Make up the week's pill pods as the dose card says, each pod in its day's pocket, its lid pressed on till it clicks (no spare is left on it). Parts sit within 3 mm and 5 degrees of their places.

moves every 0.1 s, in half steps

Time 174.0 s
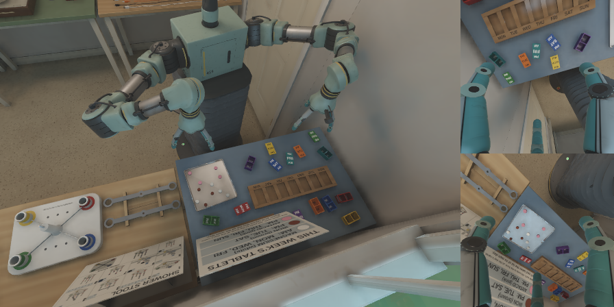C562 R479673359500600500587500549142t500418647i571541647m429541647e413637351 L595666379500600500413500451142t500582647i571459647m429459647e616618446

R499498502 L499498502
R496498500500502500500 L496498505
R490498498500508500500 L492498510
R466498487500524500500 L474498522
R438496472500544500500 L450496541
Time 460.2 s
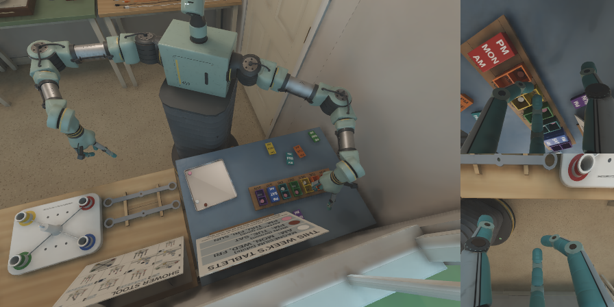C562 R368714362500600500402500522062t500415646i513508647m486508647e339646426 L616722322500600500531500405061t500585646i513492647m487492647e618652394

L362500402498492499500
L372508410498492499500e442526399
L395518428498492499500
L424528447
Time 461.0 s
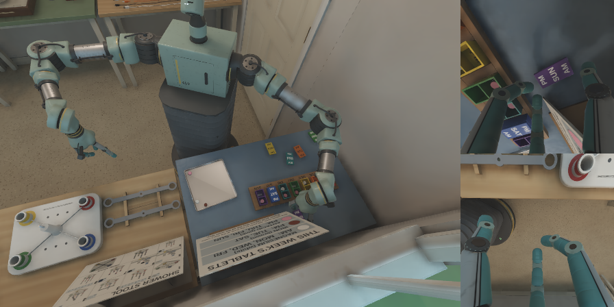C562 R368714362500600500402500522062t500415646i513508647m486508647e339645426 L593727305500600500536500407061t500585646i513492647m487492647e606659374

hold
L499498502
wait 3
L501504503
L502514501500502500500
L502526501
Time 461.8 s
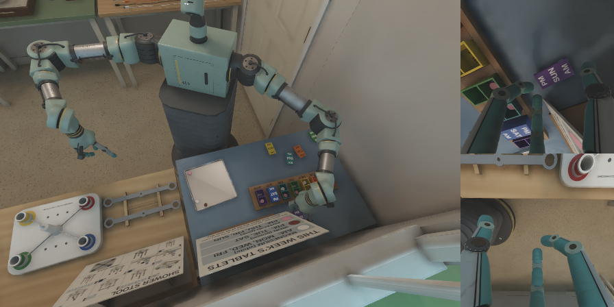C562 R368714362500600500402500522062t500415646i513508647m486508647e339645426 L593728305500600500536500407061t500585646i513492647m487492647e606660374

L500532500
L499532502
L499526502
L499516504
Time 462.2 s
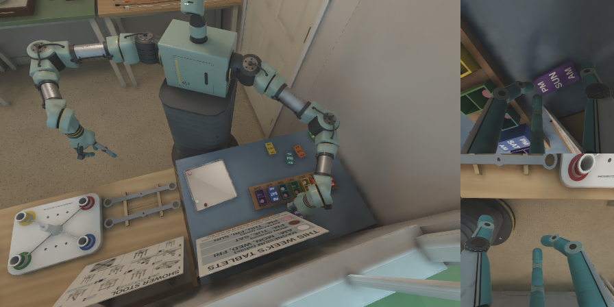C562 R368714362500600500402500522062t500415646i513508647m486508647e339645426 L593734305500600500535500406061t500585646i513492647m487492647e605662374

hold
hold
hold
hold
Lt500495500
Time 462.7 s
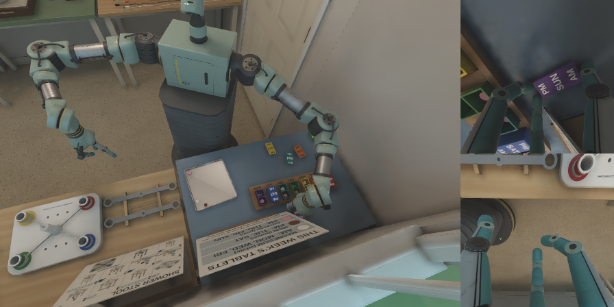C562 R368714362500600500402500522062t500415646i513508647m486508647e339645426 L593735305500600500535500406061t500585647i513492647m487492647e605663374

hold
Lt500493500
Lt500488500
Lt500486500
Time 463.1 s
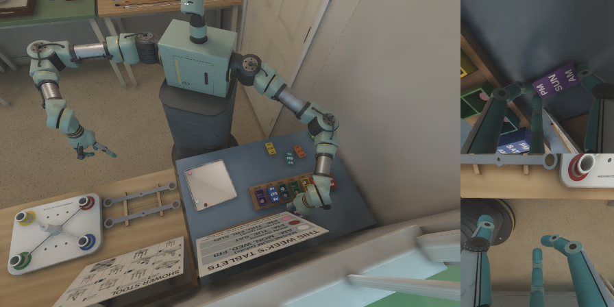C562 R368714362500600500402500522062t500415646i513508647m486508647e339645426 L593735305500600500535500406055t500576647i513492647m487492647e605663374

Lt500484499
Lt500482498i501503499m500502499
Lt500481498i501506498m500505498
Lt500482501i501510497m500510497
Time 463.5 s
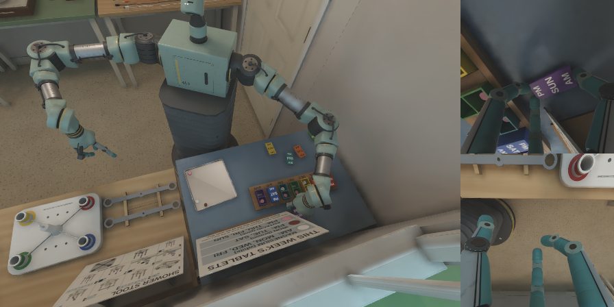C562 R368714362500600500402500522062t500415646i513508647m486508647e339645426 L593735305500600500535500406054t500568643i514487647m487487647e605663374

Lt500484505i500515496m500515497
Lt500486507i499519495m500519496
hold
hold
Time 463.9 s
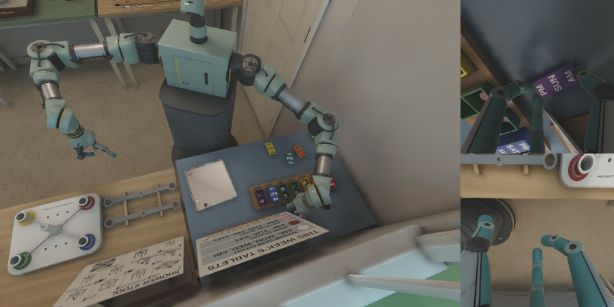C562 R368714362500600500402500522062t500415646i513508647m486508647e339645426 L593735305500600500535500406054t500574647i514493646m487493646e605663374

hold
L499488502
L499476502
L500448506
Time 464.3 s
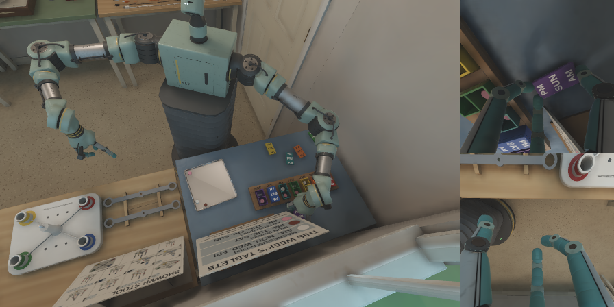C562 R368714362500600500402500522062t500415646i513508647m486508647e339645426 L593733305500600500535500406054t500575647i514494646m486494646e605662374

L501426513
L502420529499500502500
L503430544
L499454558499506504500
